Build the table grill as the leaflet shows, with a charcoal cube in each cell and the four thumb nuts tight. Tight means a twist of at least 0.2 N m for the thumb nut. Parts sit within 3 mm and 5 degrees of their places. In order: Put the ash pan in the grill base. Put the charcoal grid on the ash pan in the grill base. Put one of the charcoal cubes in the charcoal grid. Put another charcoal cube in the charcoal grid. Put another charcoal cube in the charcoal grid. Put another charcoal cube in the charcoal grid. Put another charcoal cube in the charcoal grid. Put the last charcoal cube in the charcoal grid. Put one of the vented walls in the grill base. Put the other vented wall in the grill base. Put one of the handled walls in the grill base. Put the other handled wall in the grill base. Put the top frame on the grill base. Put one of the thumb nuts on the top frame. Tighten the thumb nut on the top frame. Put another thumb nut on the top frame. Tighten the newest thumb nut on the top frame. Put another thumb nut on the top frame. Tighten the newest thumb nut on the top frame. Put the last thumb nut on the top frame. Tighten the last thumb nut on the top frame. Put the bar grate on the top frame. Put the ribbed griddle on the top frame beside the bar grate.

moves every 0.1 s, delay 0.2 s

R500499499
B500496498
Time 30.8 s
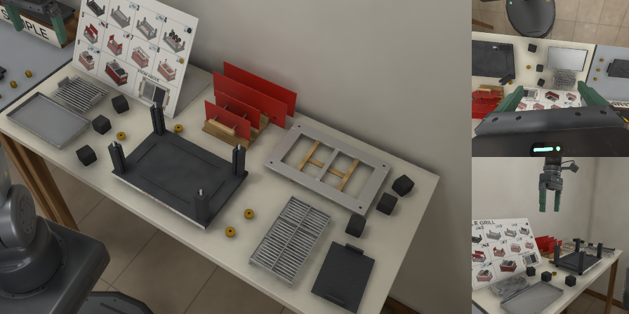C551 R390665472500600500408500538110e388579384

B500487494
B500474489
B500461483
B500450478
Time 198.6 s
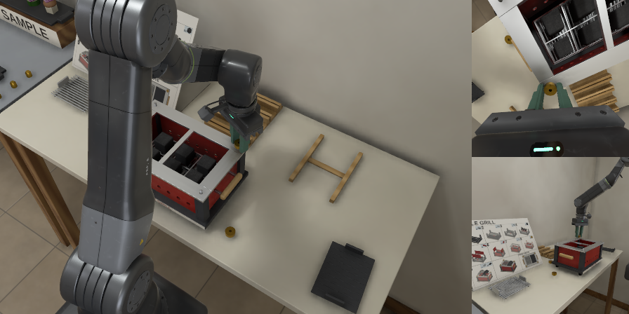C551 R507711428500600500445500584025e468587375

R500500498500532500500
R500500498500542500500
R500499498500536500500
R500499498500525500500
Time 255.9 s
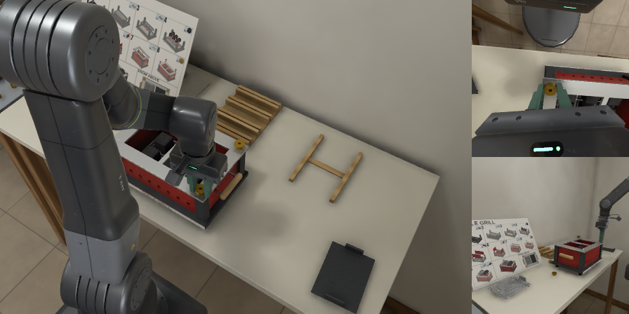C551 R485712394500600500417500556024e455578349

R500500499500553500500
R501499499500553500500
R501499499500553500500
R501499499500554500500
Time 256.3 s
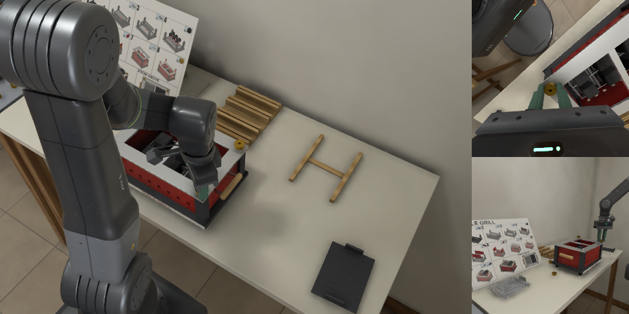C551 R485712394500600500473500596024e455578349

R500499499500554500500
R500499499500553500500
R500499499500553500500
R500499499500553500500
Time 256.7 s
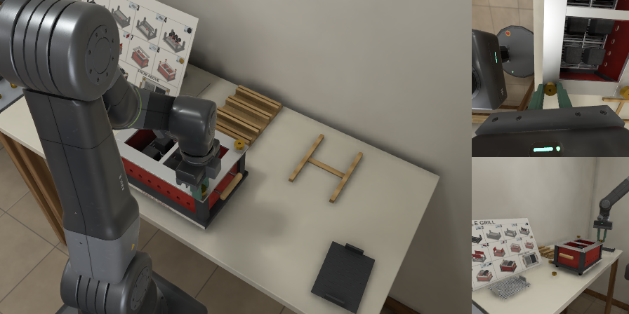C551 R485712394500600500559500581024e455578349

R500499499500553500500
R500499499500551500500
R500499499500540500500
R500499499500526500500
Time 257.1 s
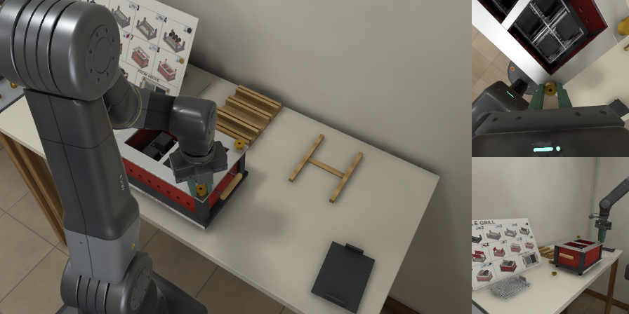C551 R485712394500600500597500525024e455578349

R500499499500513500500
hold
hold
R500499499500491500510
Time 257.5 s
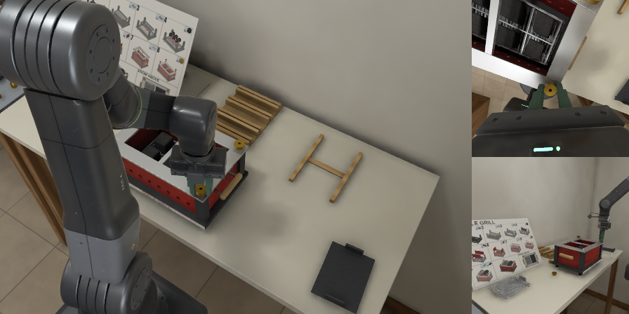C551 R485712394500600500600500491024e455578349

R500499499500480500508
R500499499500466500500
R500499499500454500500
R500500500500448500500
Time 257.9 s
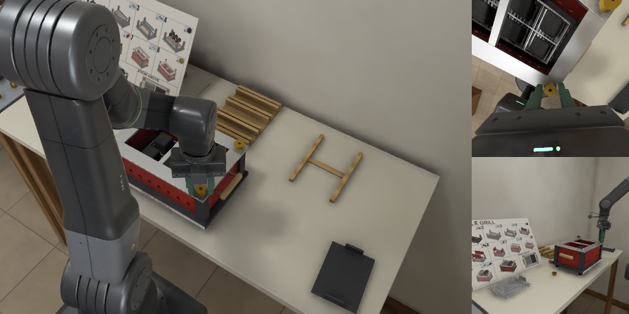C551 R485711394500600500598500520034e455578349

R500500500500447500500
R500500500500447500500
R500500499500447500500
R500500499500447500500
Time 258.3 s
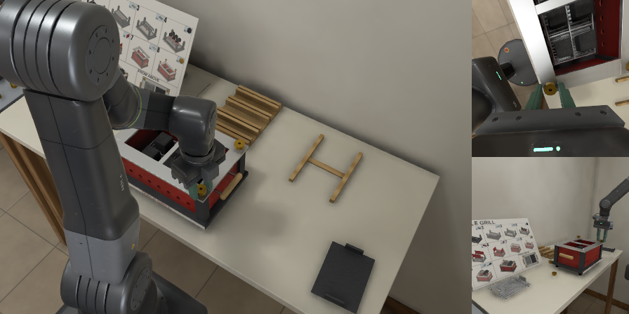C551 R485712394500600500555500584032e455578349

R500499500500447500500
R500499500500447500500
R500500500500447500500
R500500499500447500500
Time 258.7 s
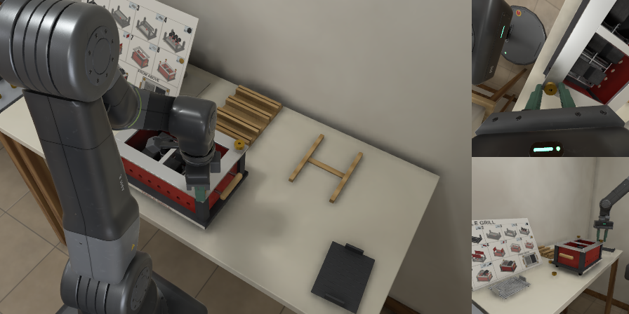C551 R485711394500600500488500599032e455578349

R500500499499447500500
R500500500499447500500
R500500500500447500500
R500500500500447500500
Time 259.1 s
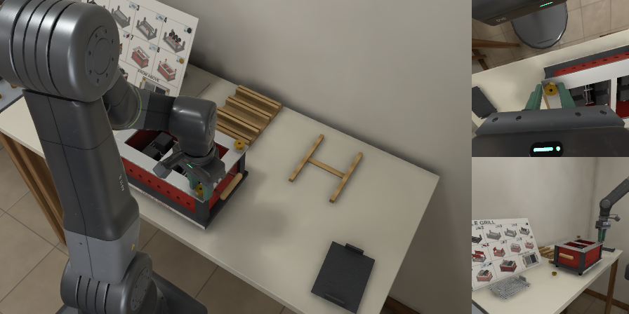C551 R485712394500600500415500553032e455578349

R500499499500447500500
R500499500500447500500
R500500500500447500500
R500500500500447500500
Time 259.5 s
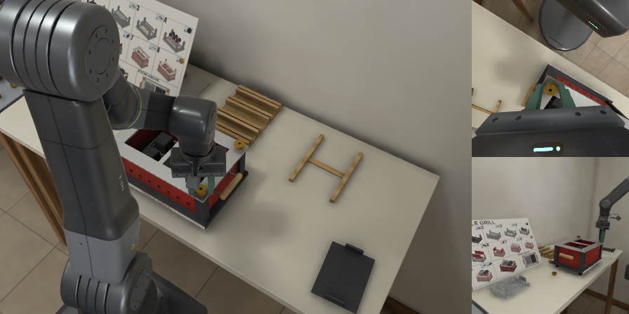C551 R485711394500600500403500476032e455578349

R500500499500447500500
R500500499500447500500
R500500500500447500500
R500500500500447500500
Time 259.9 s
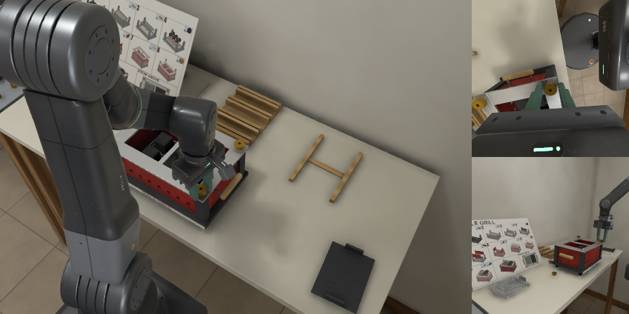C551 R485712394500600500450500414032e455578349

R500500500500447500500
R500499499500447500500
R500499499500447500500
R500500499500447500500
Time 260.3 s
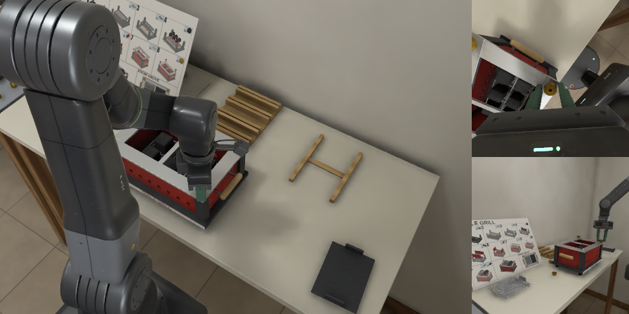C551 R485711394500600500527500404032e455578349

R500500500500450500500
R500500500500461500500
R500500500500474500500
R500500500500486500500
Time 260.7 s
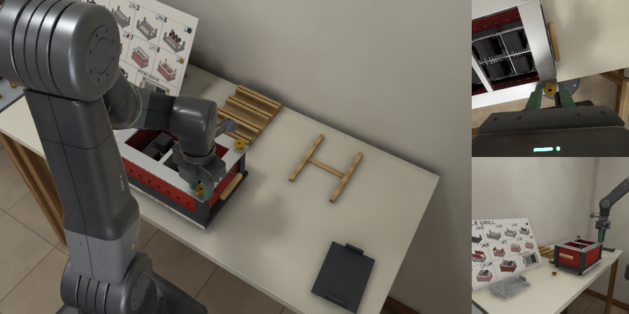C551 R485712394500600500583500444032e455578349

hold
hold
R500500499500509500467
R500500499500520500500
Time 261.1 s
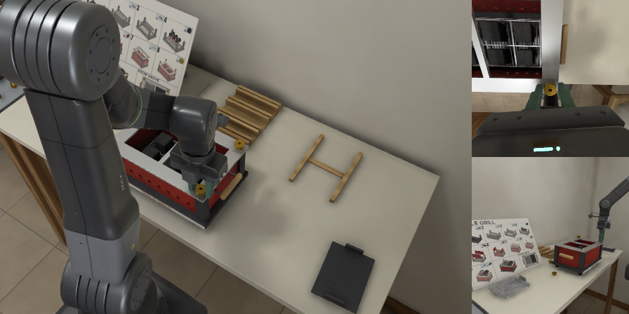C551 R485712394500600500589500455032e455578349

R500499499500535500500
R500499500500547500500
R500500500501552500500
R500500499500553500500
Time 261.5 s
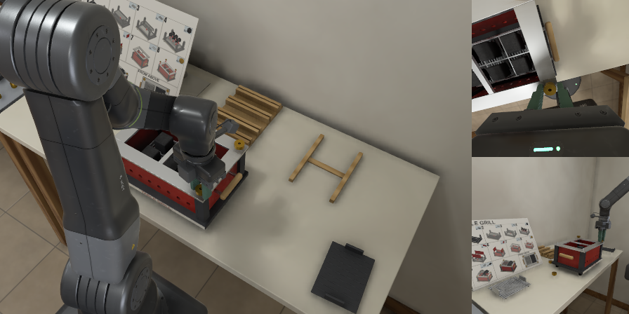C551 R485712394500600500566500425025e455578349

R500500499500553500500
R500500499500553500500
R500500499500553500500
R500500499500553500500
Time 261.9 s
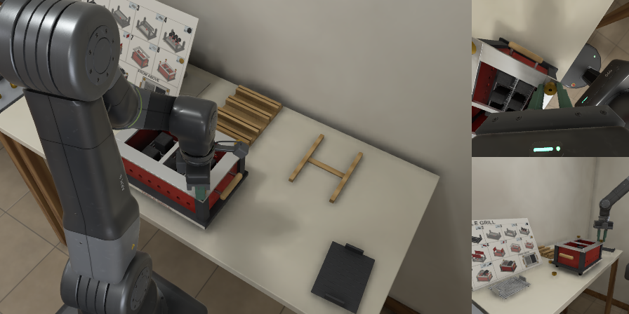C551 R485712394500600500482500402025e455578349

R500500499500553500500
R500500499500553500500
R500500499500553500500
R500500499500553500500
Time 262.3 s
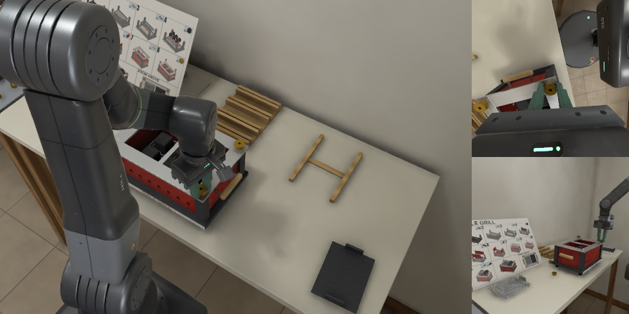C551 R485712394500600500417500444025e455578349

R500500499500553500500
R500500499500553500500
R500500499500553500500
R500500499500553500500
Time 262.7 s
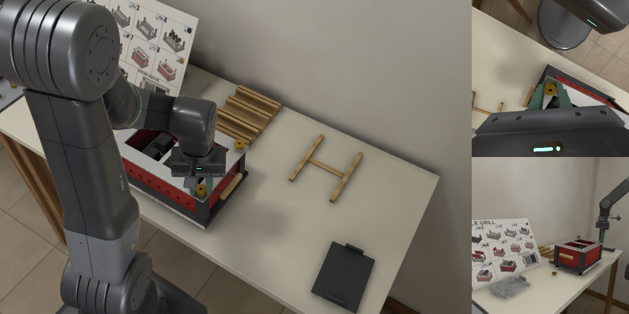C551 R485712394500600500401500510025e455578349

R500500499500553500500
R500500499500553500500
R500500499500553500500
R500500499500553500500
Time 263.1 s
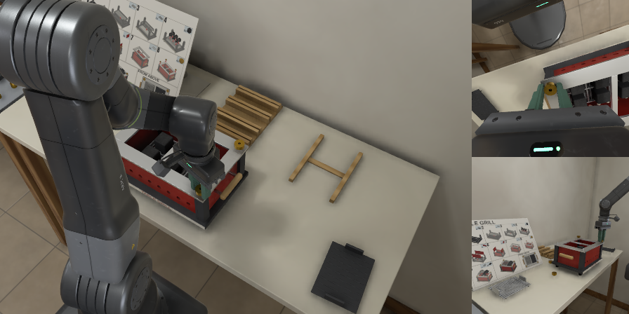C551 R485712394500600500446500584025e455578349

R500500499500553500500
R500500499500550500500
R500500499500538500500
R500500499500525500500
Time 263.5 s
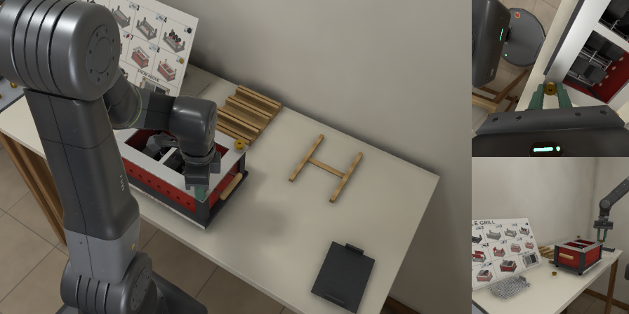C551 R485712394500600500521500598025e455578349

R500500499500519500500
R500500499500518500500
R500500499500517500500
R500500499500520500500
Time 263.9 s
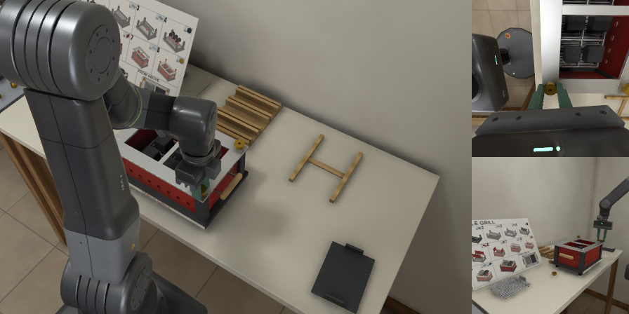C551 R485712394500600500549500587025e455578349

R500500499500532500500
R500500499500545500500
R500500499500552500500
R500500499500551500500
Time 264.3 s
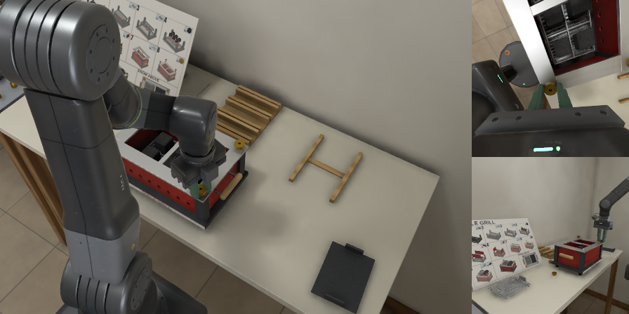C551 R485712394500600500585500552025e455578349

R500500499500540500500
R500500499500526500500
R500500499500513500500
hold
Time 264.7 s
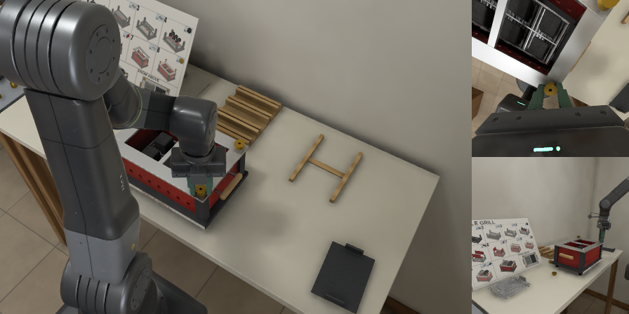C551 R485712394500600500600500499025e455578349

hold
R500500499500491500510
R500500499500480500508
R500500499500466500500
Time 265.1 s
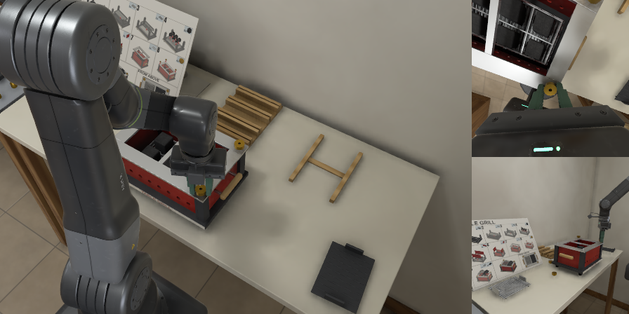C551 R485712394500600500600500496025e455578349

R500500499500454500500
R500500499500448500500
R500499500500447500500
R500499500500447500500
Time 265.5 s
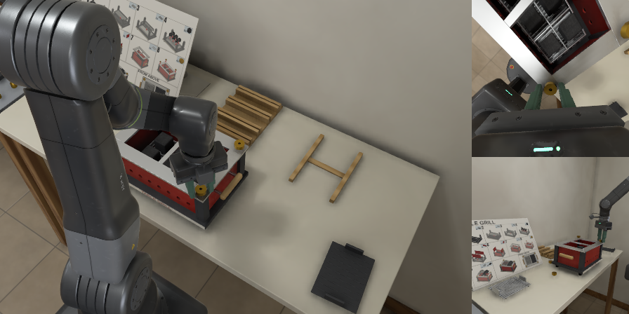C551 R485712394500600500588500547033e455578349

R500500500500447500500
R500500500500447500500
R500500500500447500500
R500500500500447500500
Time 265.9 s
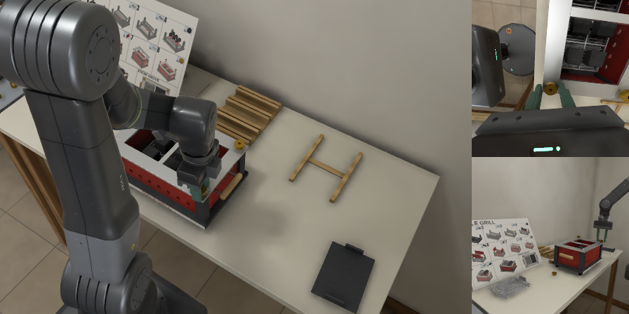C551 R485712394500600500518500598033e455578349

R500500499500447500500
R500499499500447500500
R500499500500447500500
R500500500500448500500
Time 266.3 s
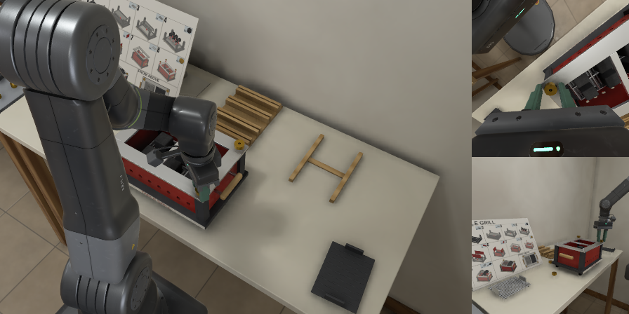C551 R485712394500600500450500587033e455578349

R500500500500448500500
R500500500500447500500
R500500500500447500500
R500500499500447500500
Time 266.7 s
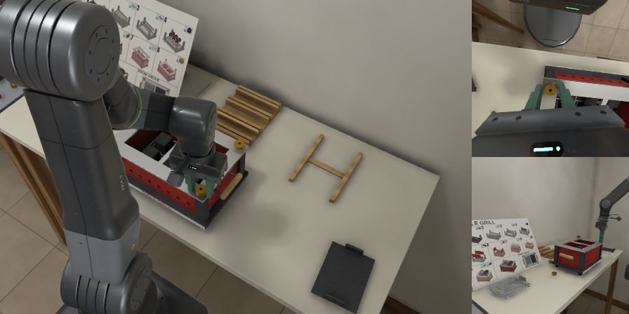C551 R485712394500600500401500516033e455578349

R500500499500447500500
R500499500500447500500
R500499500500447500500
R500500500500447500500
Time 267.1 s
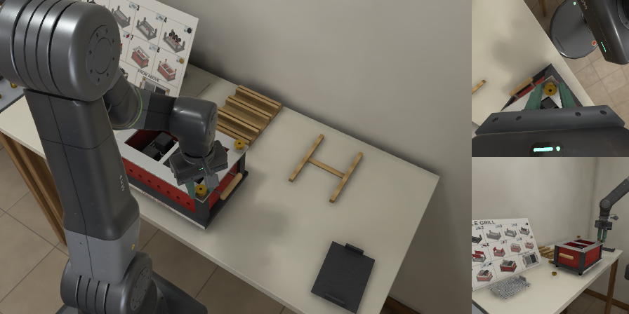C551 R485712394500600500420500440033e455578349

R500500499500447499500
R500500499500447499500
R500500499500447500500
R500500500500447501500
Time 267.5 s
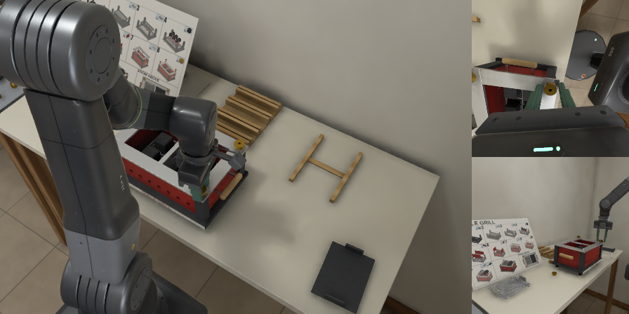C551 R485712394500600500477500403033e455578349

R500500500500448500500
R500500500500448500500
R500499500500449500500
R500499500500460500500
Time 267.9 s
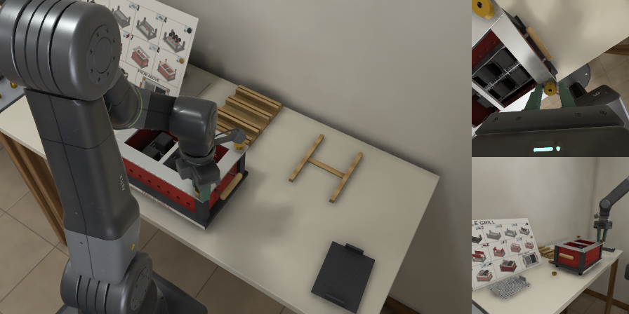C551 R485712394500600500561500421033e455578349

R500500499500474500500
R500500499500487500500
hold
hold
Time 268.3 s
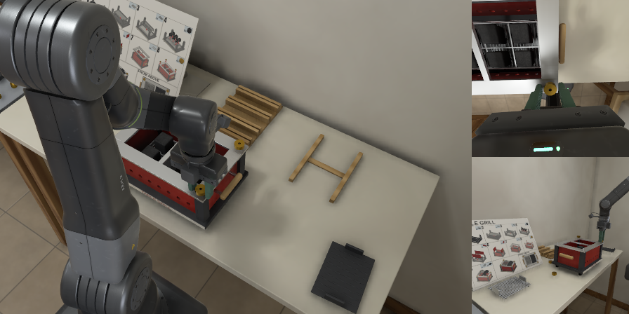C551 R485712394500600500589500454033e455578349

R500500500500509500467
R500500500500520500500
R500500500500534500500
R500500499501546500500
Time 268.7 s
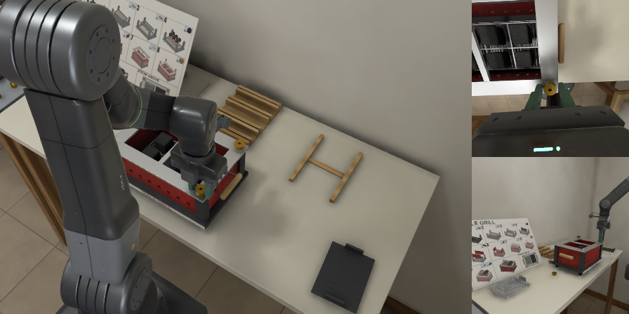C551 R485712394500600500582500442033e455578349

R500500499501552500500
R500500499500553500500
R500500499500553500500
R500500499500550500500
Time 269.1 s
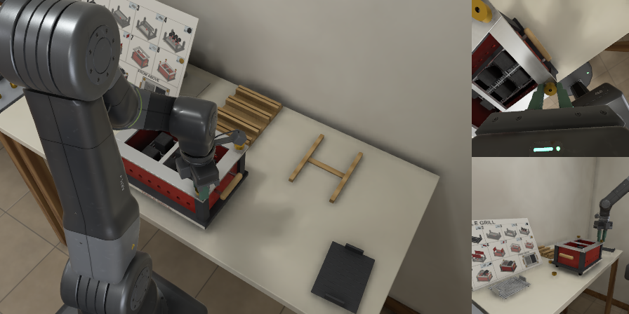C551 R485712394500600500531500405025e455578349

R500500499500538500500
R500500499500525500500
R500500499500519500500
R500500499500496500500
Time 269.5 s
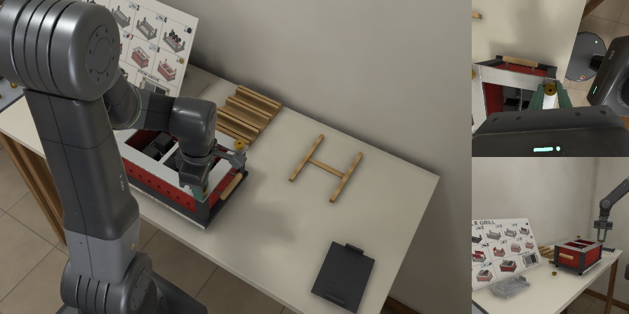C551 R485712394500600500464500407025e455578349

hold
hold
hold
hold
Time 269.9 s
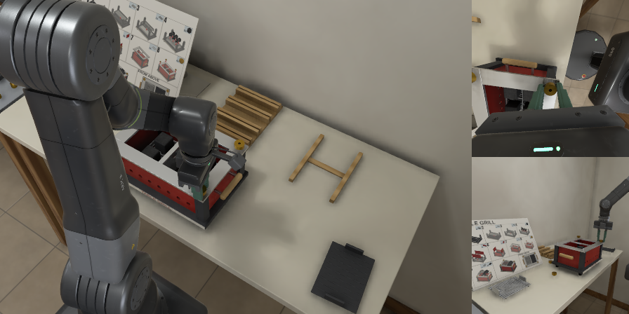C551 R485712394500600500467500405025e455578349

R500500499500509500500
R500500499500520500500
R500500499500535500500
R500500499500548500500
R500500499500554500500
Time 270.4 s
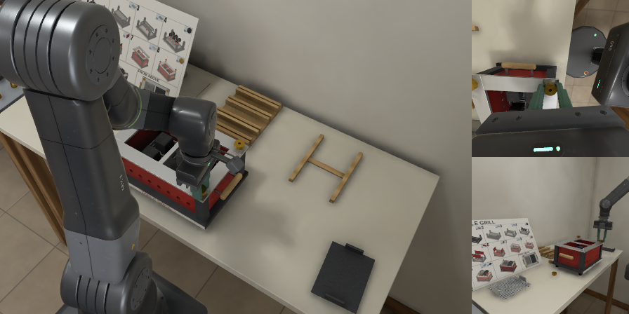C551 R485712394500600500454500411025e455578349

R500500499500555500500
R500500500500555500500
R500500500500555500500
R500500500500555500500
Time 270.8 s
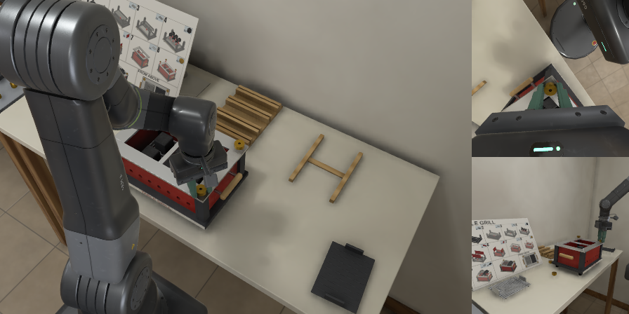C551 R485712394500600500402500478025e455578349

R500500500501555500500
R500500500501555500500
R501501499500555500500
R501501499500555500500
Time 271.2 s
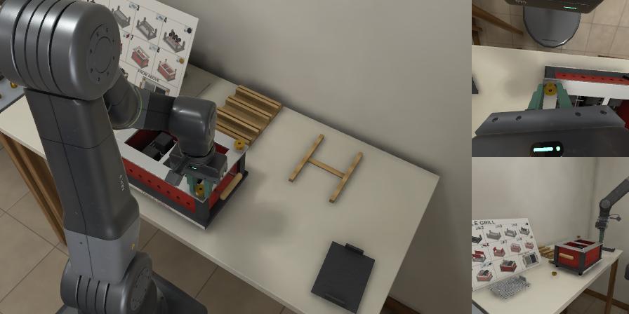C551 R485712394500600500418500557025e455578349

R501500499500555500500
R501500499500555500500
R501500499500555500500
R500500499500555500500
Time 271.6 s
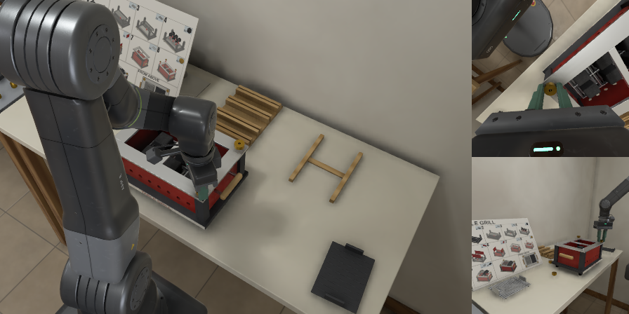C551 R485712394500600500486500599025e455578349

R500500499500555500500
R500500500500488500500
hold
hold
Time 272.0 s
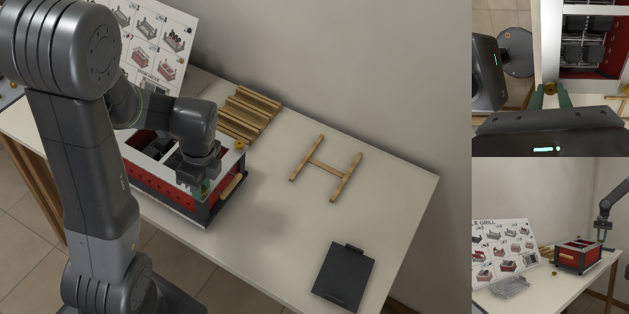C551 R485712394500600500554500584026e455578350

hold
hold
R500499500500509500500
R500499500500519500500
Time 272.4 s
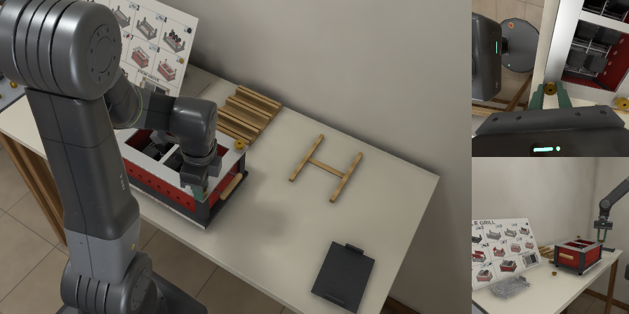C551 R485712394500600500526500597024e455578350

R500500500500533500500
R500500500500544500500
R500500500500549500500
R500500500500549500500
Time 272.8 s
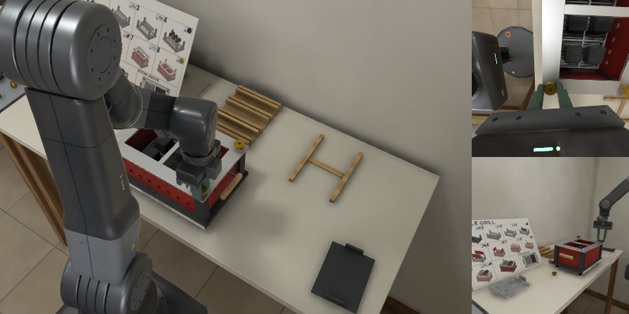C551 R485712394500600500558500581025e455578350

R500500500500550500500
R500499500500548500500
R501499500500537500500
R501500500500526500500
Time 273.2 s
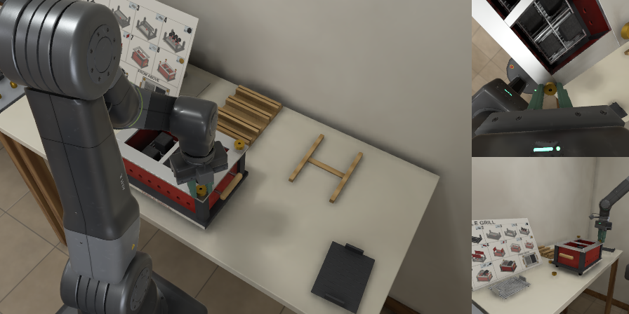C551 R485712394500600500595500530025e455578350

R501500500500513499500
R501500500500504499500
hold
R501500499500500500500
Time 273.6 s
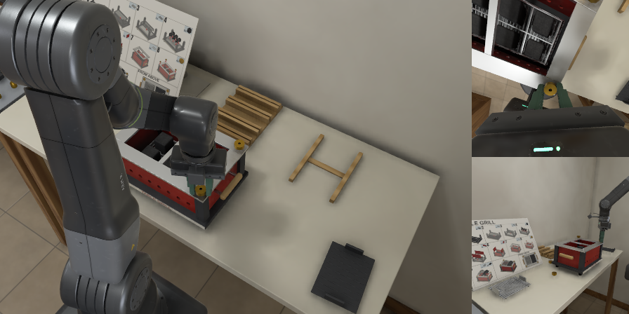C551 R485712394500600500599500490025e455578350

hold
R501500500500500500519
hold
hold
R500500499
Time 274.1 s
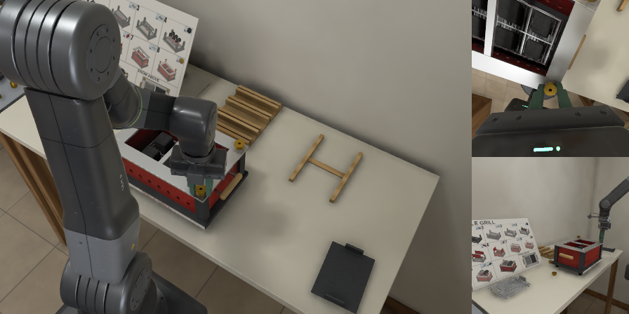C551 R485712394500600500599500489037e455578350

R500498499
R500488499500499500500
R499478501500496500500
R498474507500484500500
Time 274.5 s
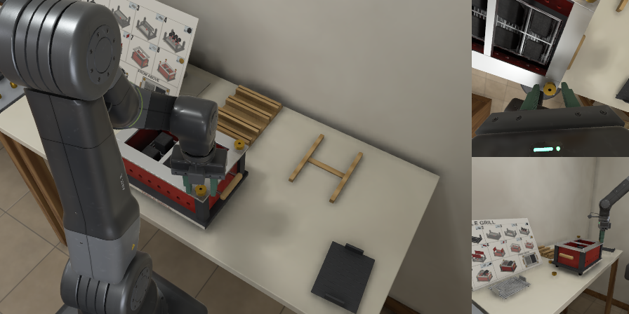C551 R485711394500600500599500489044e455578349

R496478514499471500500
R495489520499460501500
R494498523499454502500
R494502523499451502500
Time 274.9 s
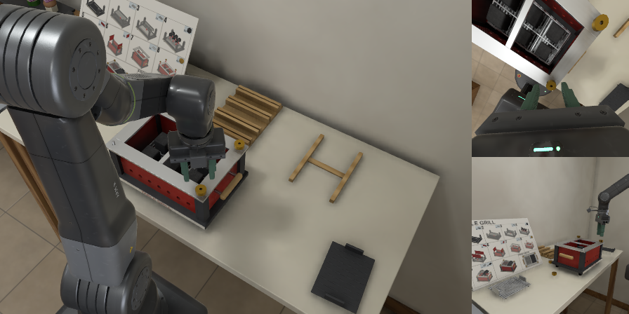C551 R484701400500600499596500529044e453577343

R494502523500450501500
R494503523500451502500
R494503523500451502500
R495502523500451502500
